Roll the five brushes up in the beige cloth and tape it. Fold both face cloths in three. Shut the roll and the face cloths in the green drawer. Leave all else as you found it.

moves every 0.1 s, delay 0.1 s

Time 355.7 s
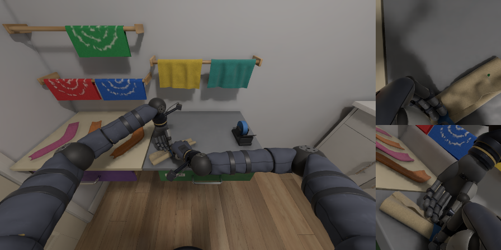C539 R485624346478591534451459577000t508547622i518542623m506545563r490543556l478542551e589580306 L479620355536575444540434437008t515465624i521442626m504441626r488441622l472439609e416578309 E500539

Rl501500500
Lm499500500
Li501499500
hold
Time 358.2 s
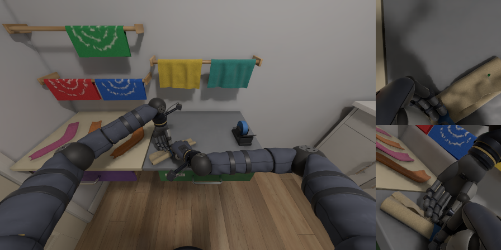C539 R485624346478591534451459577000t507547622i518542622m506545563r490543556l478542551e589580306 L479620355536575444540433437008t515465624i521441625m504442625r488441622l472439609e416578309 E500539

hold
R500500501 Li500500501m500499501
R499500502
R497500502
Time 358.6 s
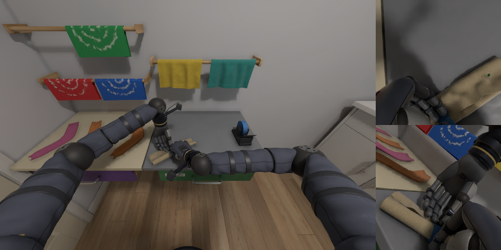C539 R485624346478591534451459577000t507547622i518542622m506545563r490543556l478542551e588580306 L479620355536575444540434437008t515465624i521442626m504441625r488441622l472439609e415578309 E500539

R496499502 Li500499500
R497499502
R497500503
R497500502 Lm501499500
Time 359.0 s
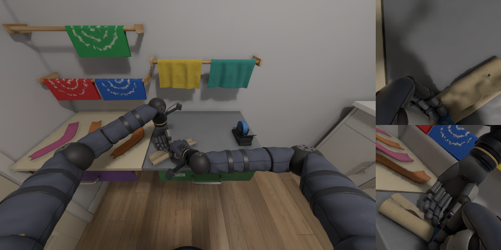C539 R484624347478591534451459577000t507547622i518542622m506545563r490543556l478542551e587580307 L479620355536575444540434437008t515465624i521442626m504441626r488441622l472439609e416578309 E500539

R498500502 Li500499500
hold
hold
hold
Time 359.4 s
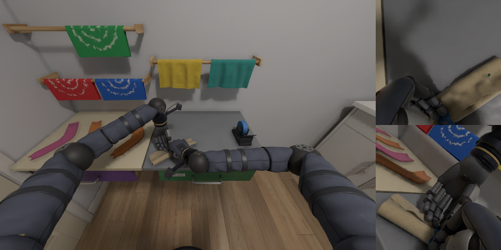C539 R483624348478591534451459577000t507547622i518542622m506545563r490543556l478542551e587580307 L479620355536575444540434437008t515465624i521442625m504441625r488441622l472439609e416578309 E500539

R501499497
R503499495501500501500
R505498493502500501500 Lm499500500
R508497492502500501500 L501499501
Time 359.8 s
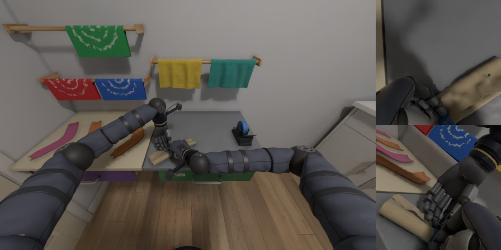C539 R484623346477591536451458576000t507547622i518542622m506545563r490543556l478542551e588581306 L479620355536575444540433437008t515465624i521442625m504441625r488441622l472439609e416578309 E500539

R512495494 L500497501
R515493498e515492496 L499494502i500499500
R517491501t509509497i501496498m500500499r500501499l500500499e516488496 L498492503501500500500
R518490502t507501500i500504502m500501498r500501498e518489494 L498491503502500501500i500501500
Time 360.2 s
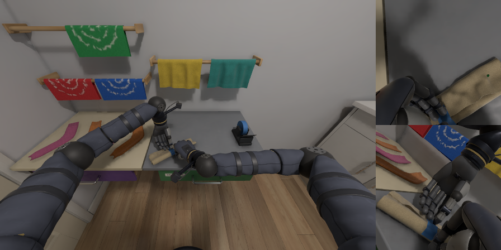C539 R490620344477590537452457576000t508547622i518543622m506545563r490543556l478542551e594578304 L479617356536575444540434437008t515465624i521441625m504441625r488441622l472439609e416577309 E500539

R519489503t507500501i500504502m500500501r500499501l501499501e517489493 L497491503i500501500
R518489503t506500500m500499504r500498503l501499503e518488493 L498491502501500501500
R516491503t505496501i499506502m500498507r500498506l501498505 L498492502
R511494501t505496501i500506502m500499507r500498506l500498506 L499494502
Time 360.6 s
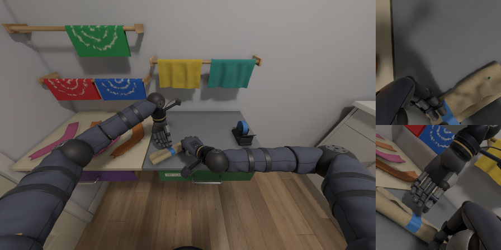C539 R498616346477590537452457576000t508546622i519545624m506544566r490542559l479541553e602573301 L478614357534576446541436436008t515465624i521442625m504441625r488441622l472439609e415575310 E500539

R506496501m500499506r500499506l500499505
Rm500500504r500499504l500500504
Ri500505502m500500503
Rt504497501r500500501
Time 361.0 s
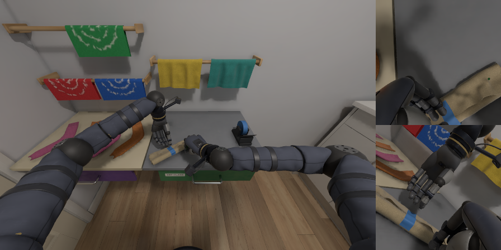C539 R500615346477590537451457576000t508545622i519546624m506543573r490540565l478540559e603572300 L478613357535576445541435436008t515465624i521442625m504441625r488441622l472439609e416574310 E500539

Rt504498501i501505502
Rt504501500i501502501m500500499r500500499l501500499
R500500503i501502501m500500497r500500497l500500498 L499500499501500501500
R500500506t503497501i500505502m500500498r500500498l500500498 L498500498502500501500
R501500512t503496501i500506502m499500500r499500500l500499500 L498500496504500502500
R502500517m500500502r500500502l500500501 L497501493505500503500
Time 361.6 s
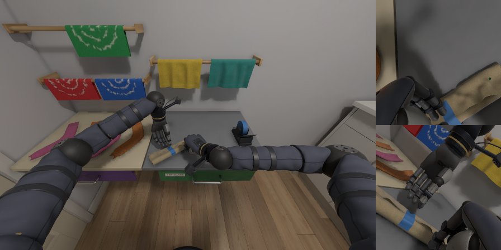C539 R500615348477590537451457576000t509546622i520547624m506544571r490540563l478540557e603572300 L477613357534578447542437434008t515465624i521442625m504441625r488441622l472439609e414574309 E500539

R502500522t503497501i501504501 L496501492506500504500
R502499524t503501500i501499500m501500500r500501500l501500500e498495503 L496501491506500504500
R502499525t502503499m500500497r500501498l501500498e497493504 L496500491507500504500
R503499525t502502500e496494504 L495500491507500504500
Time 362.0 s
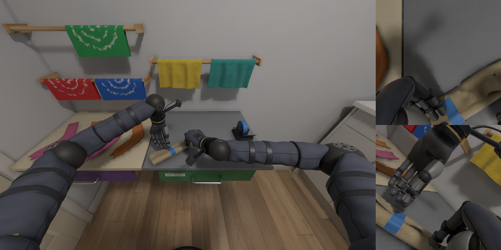C539 R501615358477590536451457576000t510543622i521549625m507544572r490541564l479539558e601570302 L475614353529584455545446429008t515465624i521442625m504441625r488441622l472439609e410575307 E500539

R502500523t502502500r500500498e495496504 L496501492506500504500
R502500520m500500499r500500498l500501499e497496503 L496501493505500504500
R502500515m500500499e496497503 L498501494504500503500
R501500510m500500499l500500499e497499502 L498500496503500502500
